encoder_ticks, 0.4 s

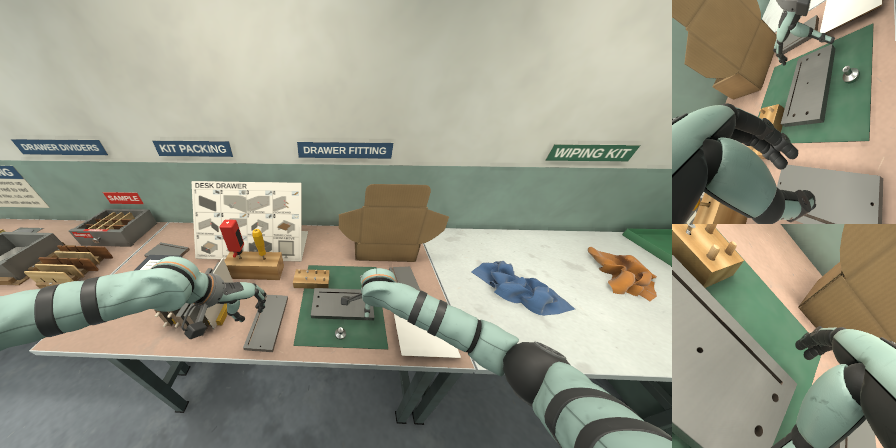R joints 51 26 -55 85 44 -86 88, 552 -70 38, 0 0 -100, 100 0 0, 81, tips 13 -26 94, 18 105 94, 3 105 95. L joints 51 80 -60 123 83 -48 28, 426 219 147, 0 -1 -100, -70 71 0, 30, tips 12 -18 104, 20 -60 106, 5 -61 105. Torso joints 290. Base. Camera 125 4 631, 81 3 -59, 3 -100 0
2626,2345,1423,3011,2553,1075,3045,81,13,-26,94,18,105,94,3,105,95,2634,2959,1361,3448,2988,1504,2362,30,12,-18,104,20,-60,106,5,-61,105,290,0,0,2048

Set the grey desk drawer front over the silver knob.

2611,2327,1405,2963,2508,1135,3033,81,13,-26,93,18,105,94,3,106,95,2634,2959,1361,3448,2988,1504,2362,30,12,-18,104,20,-60,106,5,-60,105,290,0,0,2048
